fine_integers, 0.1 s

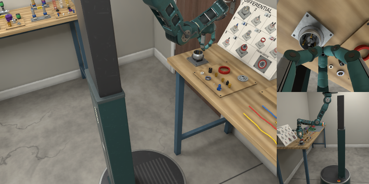R 472 200 91, 0 0 -100, 24 -97 0, 4, tips 0 -10 152, 9 5 152, -10 6 152. Base. Camera -255 -895 830, 23 75 -63, 94 -35 -6
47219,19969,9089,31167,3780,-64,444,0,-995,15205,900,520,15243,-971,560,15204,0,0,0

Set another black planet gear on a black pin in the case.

46957,21920,8835,31182,3841,-56,0,0,-494,14945,101,99,14785,-195,104,14767,-8,0,-2
